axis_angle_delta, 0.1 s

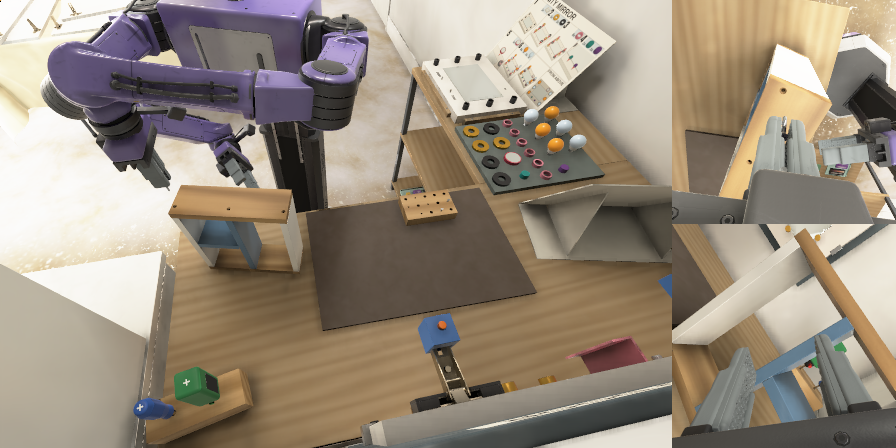R 327 52 184, 72 70 -1, 29 -29 91, 50. L 474 -22 346, -1 1 -100, -92 -40 1, 6. Base. Camera 794 414 799, -54 -15 -83, -24 97 -2

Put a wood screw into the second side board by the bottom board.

right position: 0.0 0.1 0.0; rotation: -0.17 -0.88 0.43 0.1
left position: 0.6 -0.6 -2.9; rotation: -0.26 -0.97 0.02 0.9; gripper: 0.0
base: 0.0 0.0 0.0
